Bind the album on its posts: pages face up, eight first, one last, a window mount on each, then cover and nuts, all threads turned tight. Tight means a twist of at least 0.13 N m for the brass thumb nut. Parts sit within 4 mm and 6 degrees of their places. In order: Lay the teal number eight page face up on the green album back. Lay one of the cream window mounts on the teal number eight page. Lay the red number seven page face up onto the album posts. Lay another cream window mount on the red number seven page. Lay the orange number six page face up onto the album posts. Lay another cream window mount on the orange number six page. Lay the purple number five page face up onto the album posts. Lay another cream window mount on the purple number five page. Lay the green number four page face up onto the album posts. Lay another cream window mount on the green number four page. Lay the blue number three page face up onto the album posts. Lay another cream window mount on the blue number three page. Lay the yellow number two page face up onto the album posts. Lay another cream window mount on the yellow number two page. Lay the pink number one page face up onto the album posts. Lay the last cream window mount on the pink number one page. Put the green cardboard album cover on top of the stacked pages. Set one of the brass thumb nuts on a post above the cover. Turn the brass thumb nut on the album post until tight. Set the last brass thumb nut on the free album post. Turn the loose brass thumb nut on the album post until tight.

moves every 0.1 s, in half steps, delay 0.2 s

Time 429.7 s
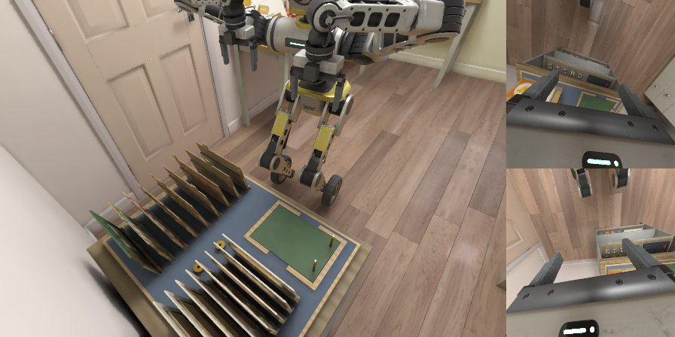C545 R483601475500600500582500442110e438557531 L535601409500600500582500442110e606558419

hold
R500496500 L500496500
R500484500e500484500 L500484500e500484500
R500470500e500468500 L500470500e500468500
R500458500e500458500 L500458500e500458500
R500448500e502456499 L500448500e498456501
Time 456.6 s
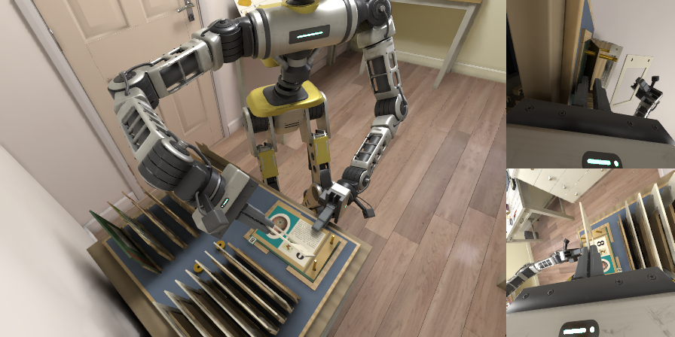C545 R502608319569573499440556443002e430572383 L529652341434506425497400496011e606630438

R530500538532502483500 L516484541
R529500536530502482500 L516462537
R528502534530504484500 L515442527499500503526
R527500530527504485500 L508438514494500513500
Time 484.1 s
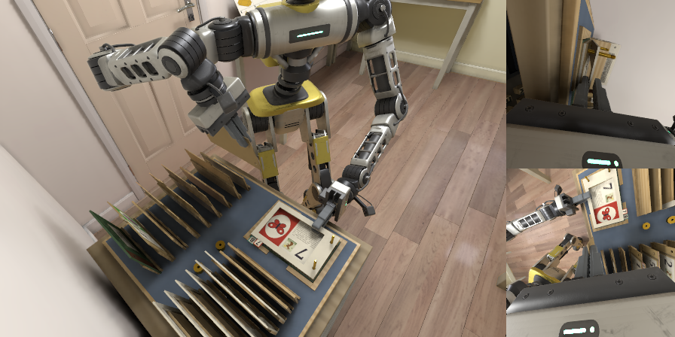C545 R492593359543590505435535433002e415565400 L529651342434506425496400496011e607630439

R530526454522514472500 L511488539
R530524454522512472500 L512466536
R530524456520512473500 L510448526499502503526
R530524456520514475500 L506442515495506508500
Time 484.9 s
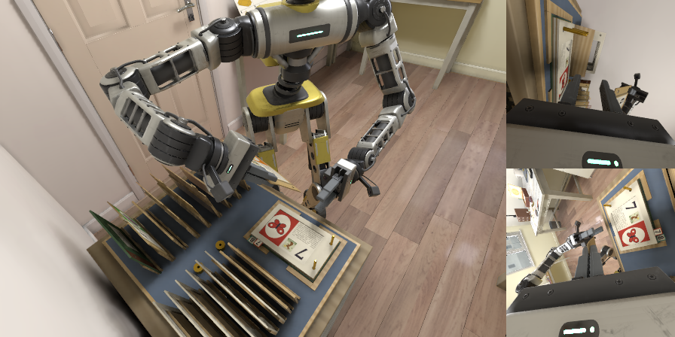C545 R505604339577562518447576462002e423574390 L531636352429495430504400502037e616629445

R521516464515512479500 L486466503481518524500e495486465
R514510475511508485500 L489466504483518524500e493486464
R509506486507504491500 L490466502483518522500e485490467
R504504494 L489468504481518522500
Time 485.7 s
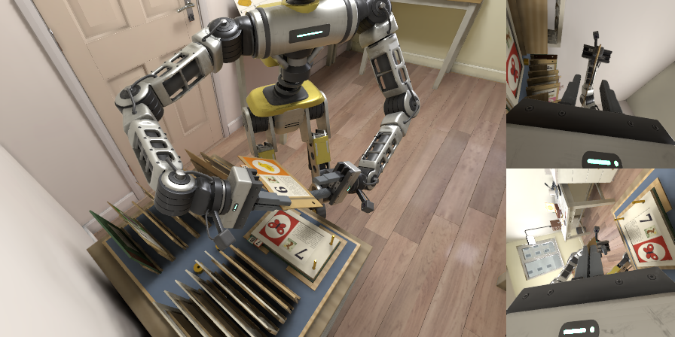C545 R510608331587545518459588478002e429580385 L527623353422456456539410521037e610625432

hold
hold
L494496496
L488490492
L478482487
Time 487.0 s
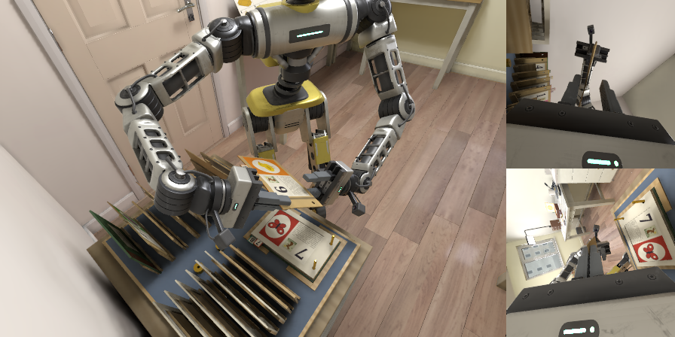C545 R510608331587545518459588478002e429580385 L519617349422453458541412523037e605624428

hold
hold
R500500500500500500513
hold
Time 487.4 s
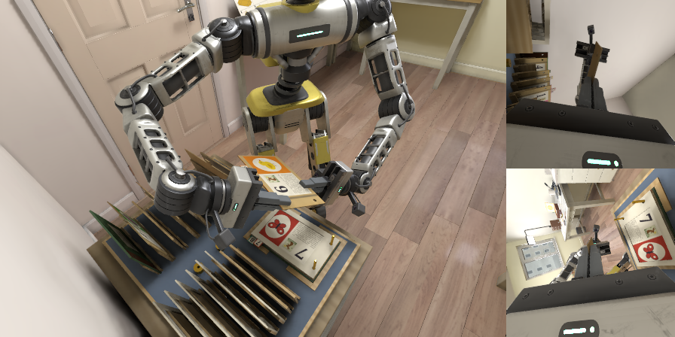C545 R510608331587545518459588478002e429580385 L519617349422453458541412523002e605624428

hold
hold
R495496498
R484490498
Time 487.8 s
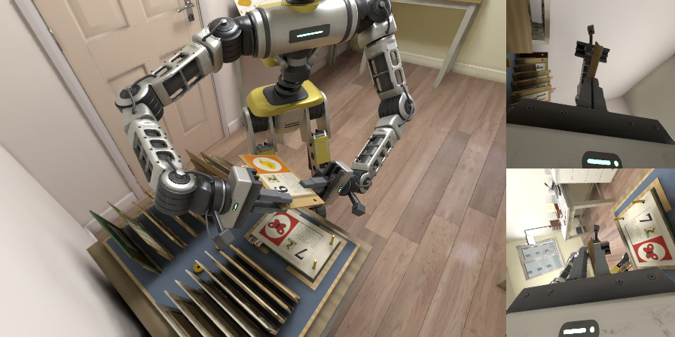C545 R510608331587545518459588478015e429580385 L519617349422453458541412523002e605624428

R467482493 L502502499
R448474488498500501500e488480507 L503508497501498497500
R440472483493500505500 L504516494506494493500
R447478480487498509500 L508524493509490490500
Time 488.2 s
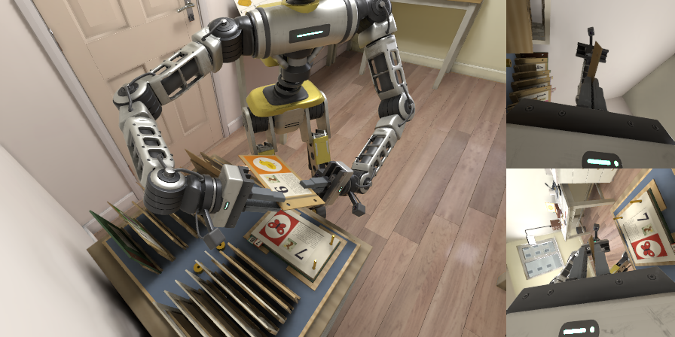C545 R503604330587545518459588477015e427577386 L520618349422454457540411522002e605624428

R461488476479498512500 L513534489511486485500
R471496475473498515500 L513542484514484482500
R477500473470496518500 L515548483517482478500
R478500472469496519500 L517548483517482478500
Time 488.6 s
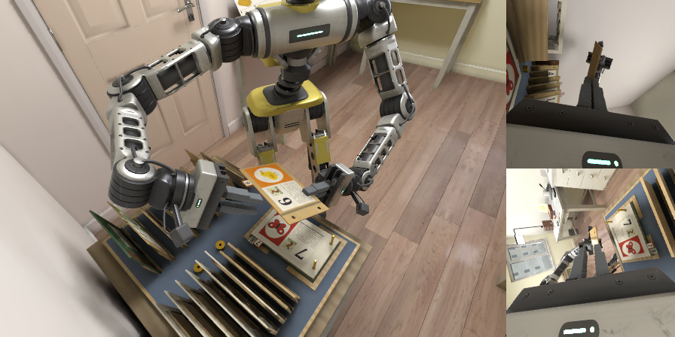C545 R494601325583555512452580464015e426574387 L522625346423467446528406518002e608625431

R478502472467498519500 L520548484518482480500
R477500473469498519500 L518548485515480479500
R477504473469498519500 L516544485514482482500
R475512469469498519500 L515538488513486484500
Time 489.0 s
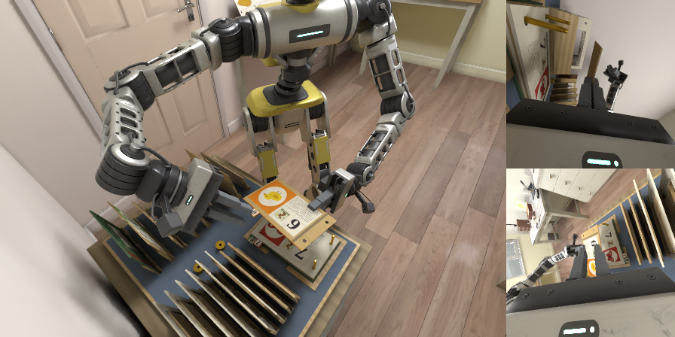C545 R488601318573568497442559444015e425571387 L526636342429489431509401507002e609628436

R470532467469498519500 L512530491510488488500
R467556465469496519500 L508520493507492491500
R466574466470496518500 L503510497
R469580465474498516500
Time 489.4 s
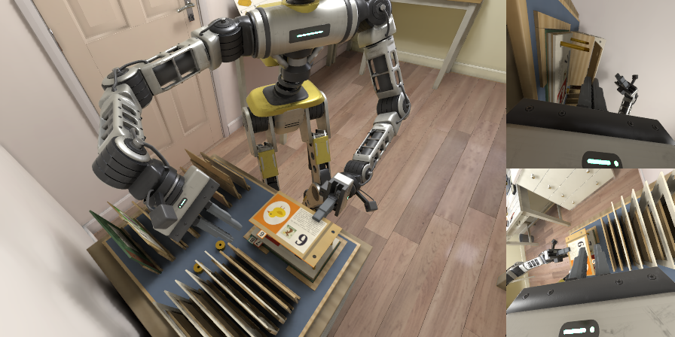C545 R483608311564575483437539432015e424572389 L529642341433499425501400501002e608629438

R480568471479500512500
R493546481488500507500
R499524492494500502500
R501510497498500501500
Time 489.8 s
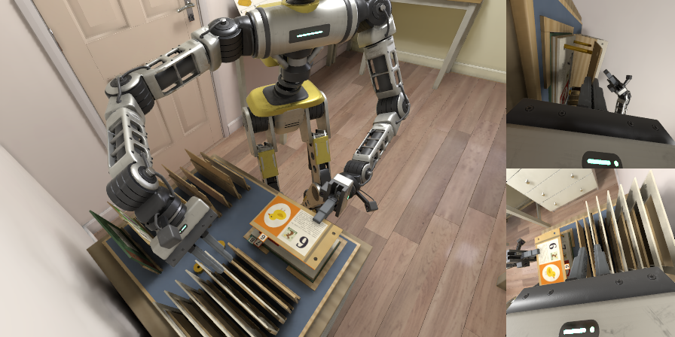C545 R478622305558577472435522427015e424576389 L529642341433499425500400500002e608629438

hold
hold
hold
R507508495 L500502500
R514516492
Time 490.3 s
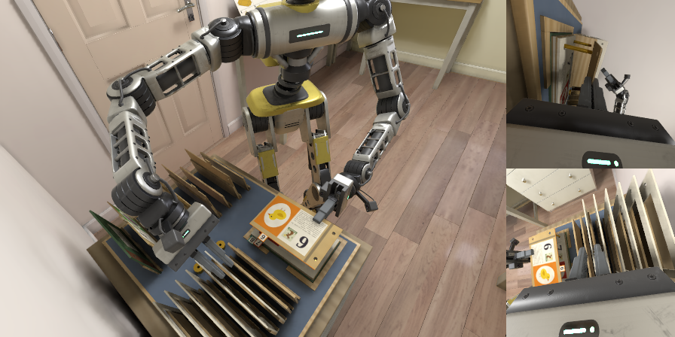C545 R478624305557577472435521427015e424576389 L529642341433499425500400500002e608629438

R522528490 L502508499
R525534488 L502510499498498501500
R520530490 L500512500
R514518492 L500514500500500500500
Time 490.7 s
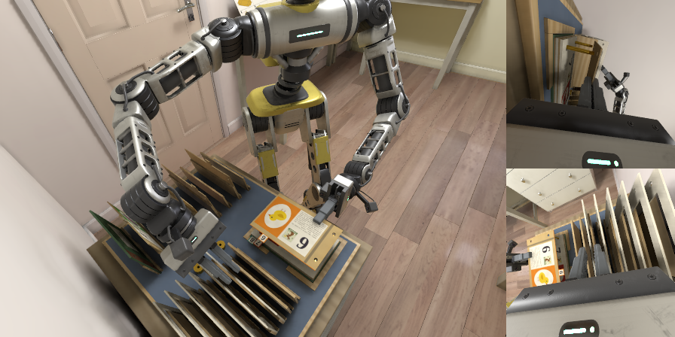C545 R483629303557577472435521427015e428579386 L529644340434499425501400501002e607630439

R507508495 L500510500
L500506500
L500504500
hold
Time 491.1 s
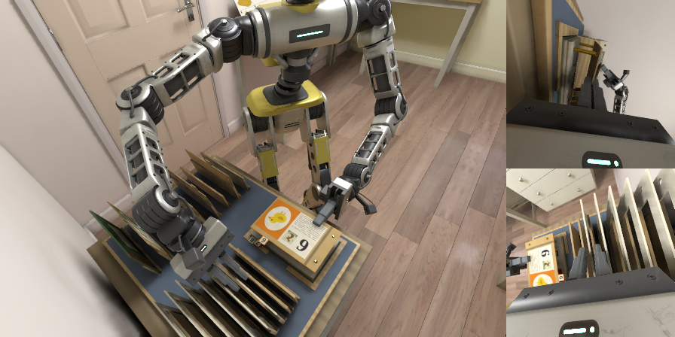C545 R484632302557577472435521427015e429580385 L529646340434499425500400501002e606630439

hold
R500500500500500500485
hold
hold
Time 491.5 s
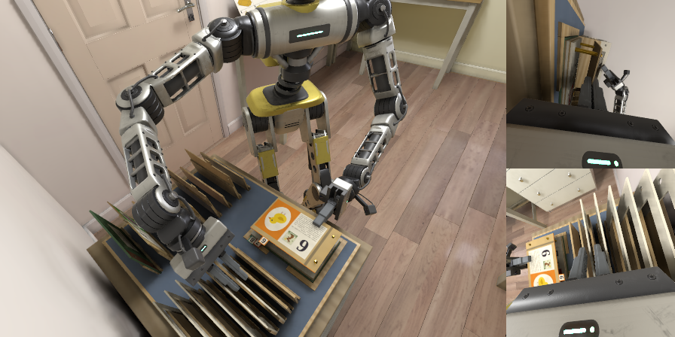C545 R484632302557577472435521427002e429580385 L529646340434499425501400501002e606630439

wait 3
R497490499 L500508500504500499500
R497476497 L500518500507500495510
R493452494 L500522500506500493509
R493432492 L502520499506500493500
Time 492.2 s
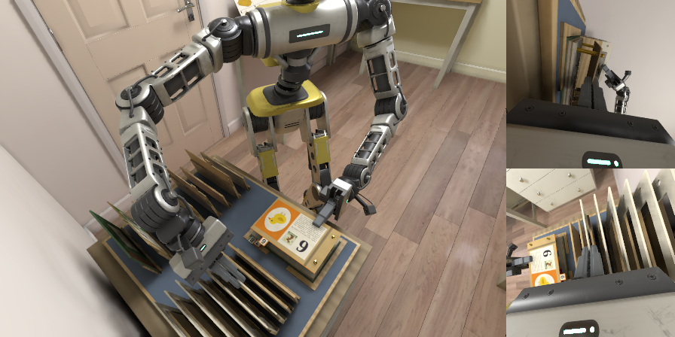C545 R484628302557577472435521427002e429579385 L529649341434503425498400498011e606630439

R495418493502500499500e500464494 L500512500
R499418496506500498500 L500504500
R507434508511502496500
R519456521519504493500
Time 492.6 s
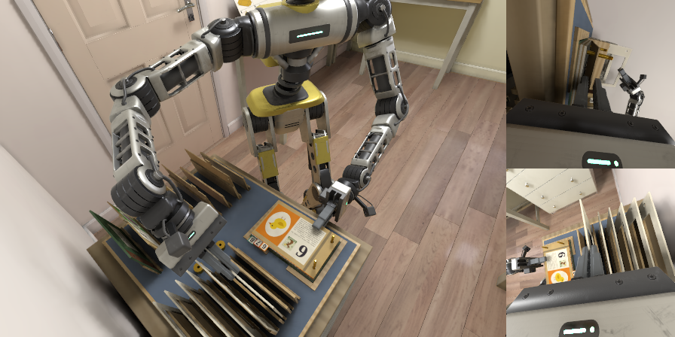C545 R483613300558577473435523427002e429573384 L529651340434506425496400496011e607630438

R530480533526504490500
R540494542530504488500
R544502547532504488500 L503500507
R544502547533506485500 L506500517
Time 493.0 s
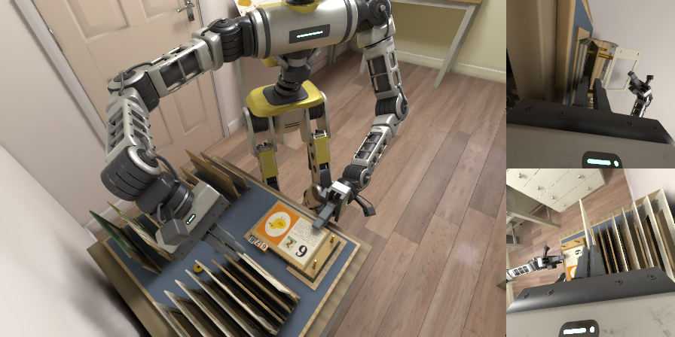C545 R489607307562577485435540435002e430571383 L529651340434506425496400496011e607630438

R542502548533506485500 L510496531
R542502548534506487500 L513490540
R545502549534504487500 L514470537
R544500547533504485500 L513452529499500503526
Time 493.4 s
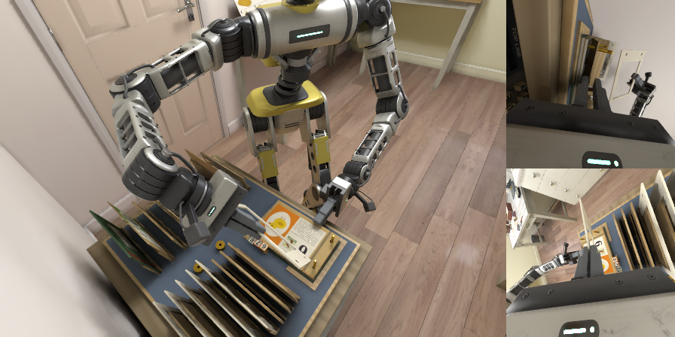C545 R499607319570571502438563453002e430572383 L531649348434506425496400495011e610631444

R544500547533506485500 L511444517497498508500
R541500546534506487500 L506448510495498515500
R539498541530504488500 L500456504492498524500
R533500535525504488500 L499466503490496530500
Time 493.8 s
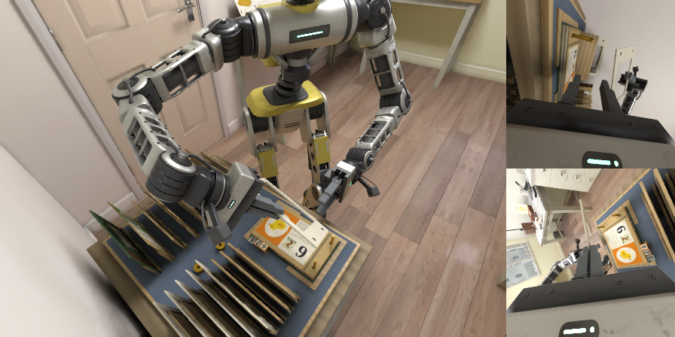C545 R508607328577562514443577470002e431575383 L533639351435501424502400498037e614632449

R523500526518504491500 L498470501489494532500
R512500515511502496500 L499472503489494532500e466516513
R507498506 L499472503489496532500e469512510
L501472502489496532500e465512509
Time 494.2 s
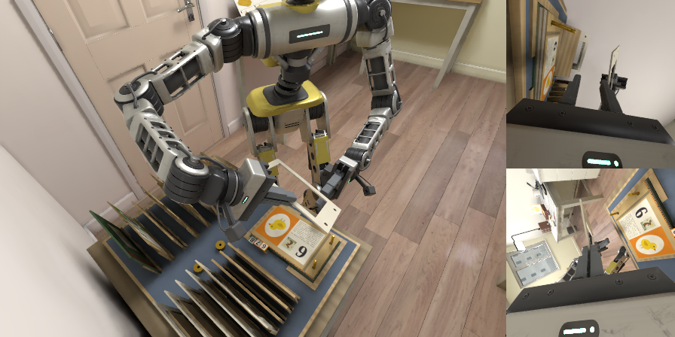C545 R513607334581555521448584483002e431577383 L533632352439480423525403506037e607635453

L499472503489496532500e462512508
L499474503490494530500e464510505
L501480502494496524500e471506503
L501488502495498515500
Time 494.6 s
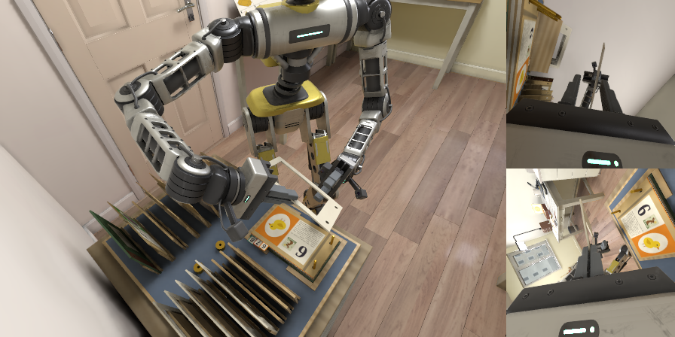C545 R513607334581555521448584483002e431577383 L533626352449460424546412515037e599638454

hold
L500498500499500503500
hold
hold
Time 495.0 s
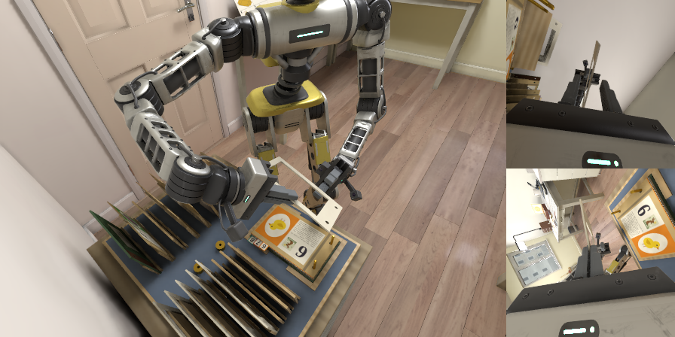C545 R513607334581555521448584483002e431577383 L533624352453455424552416517037e597638455

L495496493
L491490487
L488484479
L485482473
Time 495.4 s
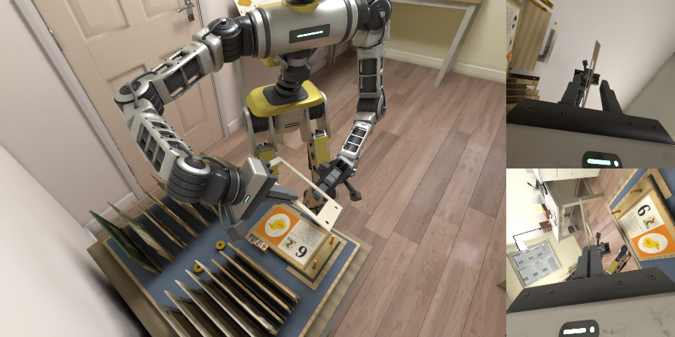C545 R513607334581555521448584483002e431577383 L532623351453455424552416517037e596638453

L486482475
L491488482
hold
L499498498
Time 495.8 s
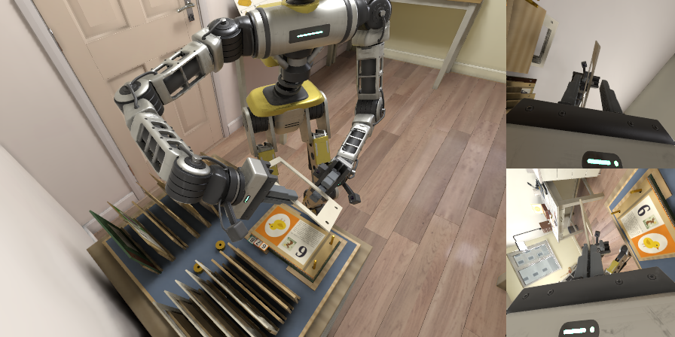C545 R513607334581555521448584483002e431577383 L529620346453455424552416517037e593637449

L500500500500500500464
hold
hold
hold
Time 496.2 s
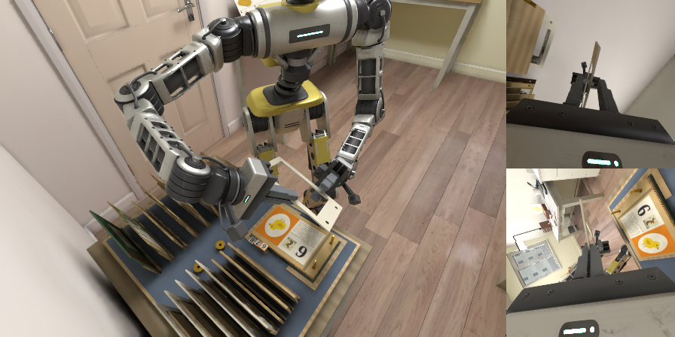C545 R513607334581555521448584483002e431577383 L529620346453455424552416517003e593637448

R500500500500500500522
hold
hold
hold
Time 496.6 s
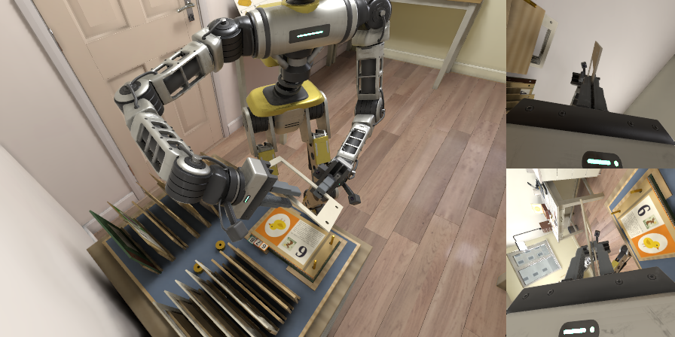C545 R513607334581555521448584483024e431577383 L529620346453455424552416517003e593637448

R497500499
R490494497
R476484494
R454476496496498501500 L500506500500500496500
R434476502490496506500 L499512498503500490500
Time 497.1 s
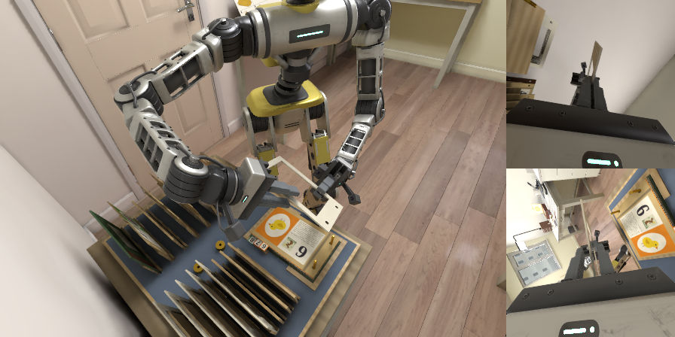C545 R511606333581555521448584483024e430576384 L529620346453455424552416517003e593637448

R424484514481494512500 L498524494504502483500
R420492526476492516500 L497534493506504476500
R417498534472490517500 L500544489507504469500
R415500535470488518500 L500548489509504467500
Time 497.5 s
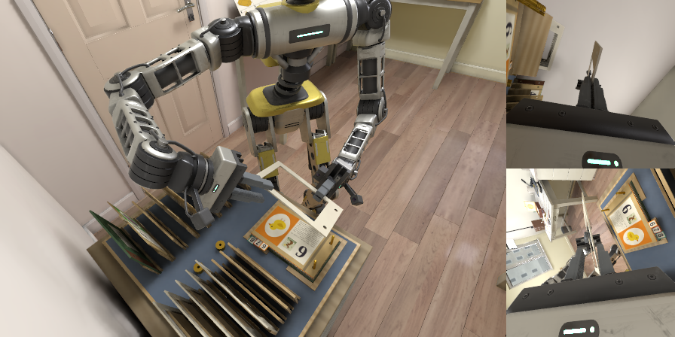C545 R495602336576563517442576471024e422572391 L529625345447463424542410514003e597636447

R417502534470488518500 L500552489510504464500
R417502534470490518500 L498552490510506464500
R415502535470490518500 L501548491509506467500
R415506535470490518500 L502540493507504474500
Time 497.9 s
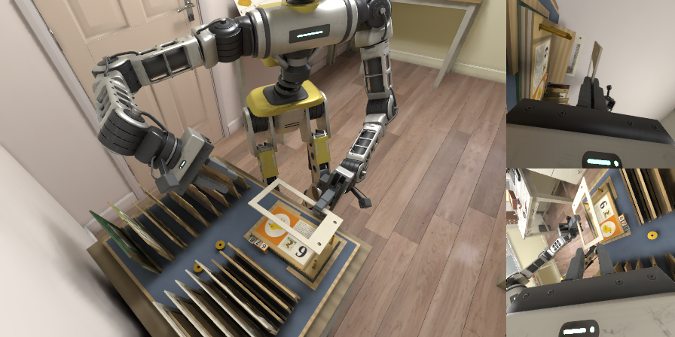C545 R475602344564577505436557448024e412569405 L529637342436486424515401506003e603633443

R415520535474490516500 L500528494505502481500
R413532536478492515500 L500518496504502488500
R409544537480492514500e478486583
R411548536479492512500e486488580
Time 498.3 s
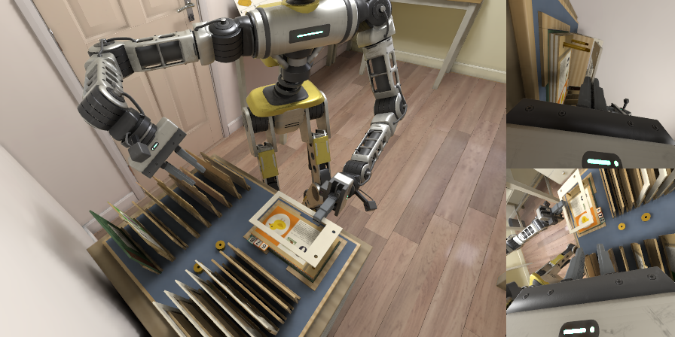C545 R456607352554584493434537435024e405564422 L529642341434497425502400502003e607630440

R419550533481494512500e492490567 L498500501
R432550528485494510500 L500500500
R458538518490496506500
R480528510495498504500
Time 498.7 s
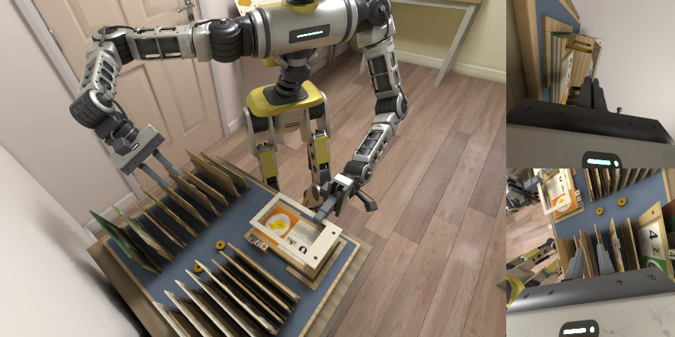C545 R441617358549586485435524428024e403562437 L529642341434497425502400502003e607630439

R494514502
hold
hold
hold
